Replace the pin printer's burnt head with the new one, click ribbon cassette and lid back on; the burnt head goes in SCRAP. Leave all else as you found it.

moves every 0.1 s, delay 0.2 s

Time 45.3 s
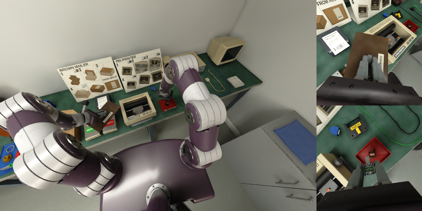C559 R513683380507594533598499482033e519569328 L407672342533573560588500452013e410568286

R449499489499482501500
R450499489499483501500
R450499489500484500500
R449500489500484500500
R451504489500485501500
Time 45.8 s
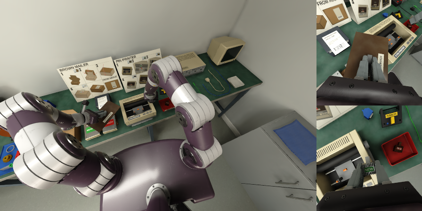C559 R485683375497594533599499513033e505569326 L407672342533573560588500452013e410568286

R457514490500488501500
R467523492500491501500
R482526496500495501500
R494525498
R500521499
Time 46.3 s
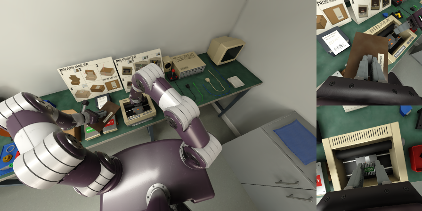C558 R461689371490594531593498536033e491577324 L407672342533573560588500452013e411568286

R502515500
R502508499
R502502499
hold
hold
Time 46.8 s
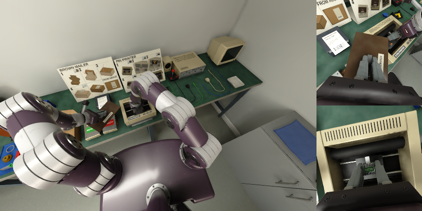C559 R459699370489594531593499538033e489586325 L407672342533573560588500452013e410568286

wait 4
R502499499
hold
hold
hold
R501504499500500501500
R500510498
R500509499
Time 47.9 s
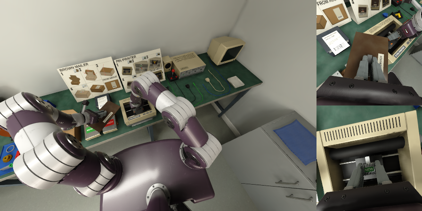C559 R459700371488594531593499538033e489586326 L407672342533573560588500452013e411568286

R501506499
R502505499
R502505499
R502507499
R502510499
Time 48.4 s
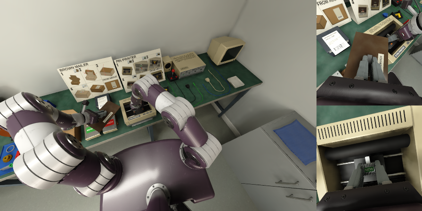C559 R459704371488594531593500538033e489590326 L407672342533573560588500452013e411568286

R502513499500500500500
R502515499
R502516499
hold
R502510499
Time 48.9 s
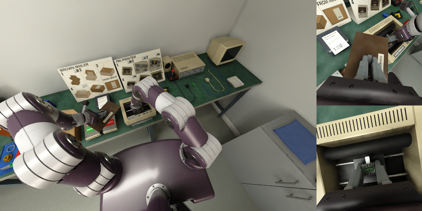C558 R458705372487594532593500538034e488592327 L407672343533573560588500452013e410569288

R502506499
R502502499
R502499499
R502498499
hold
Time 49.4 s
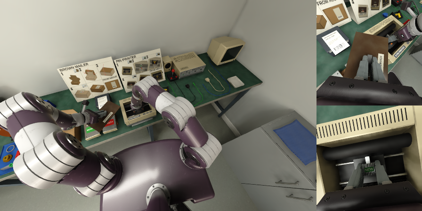C558 R458705371487594532593500538033e489592326 L407672342533573560588500452013e410568286

hold
hold
R501498499500500500511
hold
hold
